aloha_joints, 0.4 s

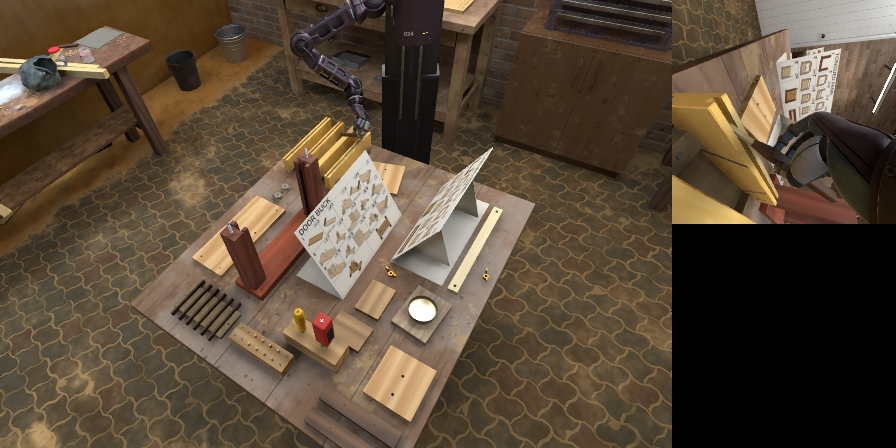R joints 44 69 -119 125 -50 -60 63, 328 -231 119, 60 -36 -72, 59 81 8, 8, tips 8 31 103, 21 49 104, 1 52 105, -8 34 48, -16 30 49. Torso joints 809. Base. Camera 1727 -124 1232, -63 -11 -77, -8 99 -8
[0.766, 1.201, -2.070, 2.184, -0.878, -1.042, 1.100, 0.10, 0.008, 0.031, 0.103, 0.021, 0.049, 0.104, 0.001, 0.052, 0.105, -0.008, 0.034, 0.048, -0.016, 0.030, 0.049, 0.809, 0.000, 0.000, 0.000]

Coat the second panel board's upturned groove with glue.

[0.844, 1.221, -2.010, 2.064, -0.825, -0.865, 1.153, 0.00, 0.015, 0.060, 0.086, 0.017, 0.034, 0.097, 0.004, 0.036, 0.096, -0.008, 0.034, 0.048, -0.016, 0.031, 0.048, 0.809, 0.000, 0.000, 0.000]
